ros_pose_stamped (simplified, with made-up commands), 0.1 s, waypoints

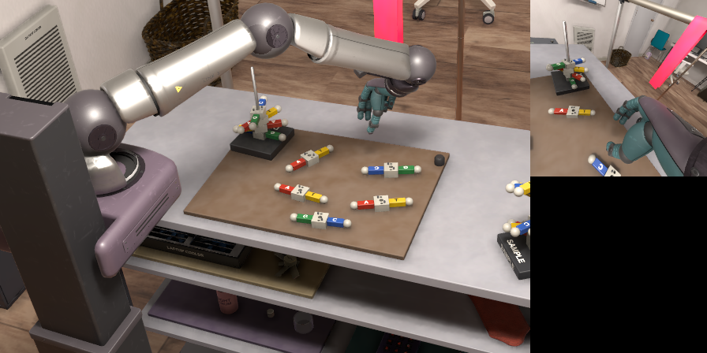R 617 -286 128, -17 27 -95, 84 55 0, 41, tips 15 19 124, 24 74 125, 6 75 125, -10 41 66, -22 39 60. Base. Camera -837 -837 1176, 69 40 -60, 42 -90 -12
pose: {position: {x: 0.6167, y: -0.2864, z: 0.1276}, orientation: {x: -0.470, y: -0.868, z: -0.077, w: 0.141}}
gripper: {position: 0.0408}
thumb: {thumb_x: 0.0151, thumb_y: 0.0188, thumb_z: 0.1244}
index: {index_x: 0.0241, index_y: 0.0744, index_z: 0.1254}
middle: {middle_x: 0.0063, middle_y: 0.0747, middle_z: 0.1254}
ring: {ring_x: -0.0102, ring_y: 0.0405, ring_z: 0.0660}
little: {little_x: -0.0217, little_y: 0.0390, little_z: 0.0597}
base: {forward: 0.0000, left: 0.0000, turn_left: 0.000}

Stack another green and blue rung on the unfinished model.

pose: {position: {x: 0.6001, y: -0.3236, z: 0.1041}, orientation: {x: -0.531, y: -0.833, z: -0.083, w: 0.135}}
gripper: {position: 0.0412}
thumb: {thumb_x: 0.0147, thumb_y: 0.0179, thumb_z: 0.1244}
index: {index_x: 0.0240, index_y: 0.0743, index_z: 0.1254}
middle: {middle_x: 0.0063, middle_y: 0.0745, middle_z: 0.1253}
little: {little_x: -0.0215, little_y: 0.0392, little_z: 0.0588}
base: {forward: -0.0003, left: -0.0006, turn_left: 0.000}
